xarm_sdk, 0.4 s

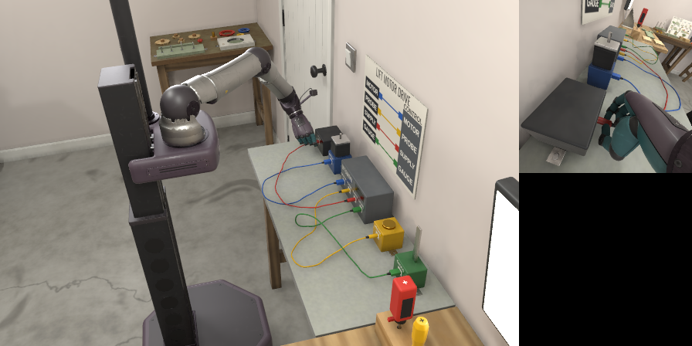R 562 322 31, 38 -2 -92, -6 -100 0, 0, tips 16 36 105, 19 57 108, 7 45 63, -10 43 56, -22 42 51. Base. Camera 83 -1287 1044, 12 82 -56, 98 -19 -7
arm.set_servo_cartesian([562.0, 322.3, 30.7, -180.0, -22.4, -3.5])
arm.set_gripper_position(2)
arm.move_thumb(15.9, 35.9, 105.4)
arm.move_index(18.6, 56.8, 107.6)
arm.move_middle(6.8, 45.3, 62.9)
arm.move_ring(-10.3, 43.1, 55.6)
arm.move_little(-22.3, 42.4, 50.6)
base.move(0.0, 0.0, 0.0)

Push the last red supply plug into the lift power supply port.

arm.set_servo_cartesian([574.3, 322.5, 32.7, -179.8, -22.6, -3.4])
arm.set_gripper_position(0)
arm.move_thumb(20.3, 55.1, 94.0)
arm.move_index(22.6, 37.7, 94.9)
arm.move_middle(6.8, 45.3, 63.0)
arm.move_ring(-10.6, 42.5, 56.2)
arm.move_little(-21.9, 42.4, 50.7)
base.move(0.1, 0.0, 0.0)
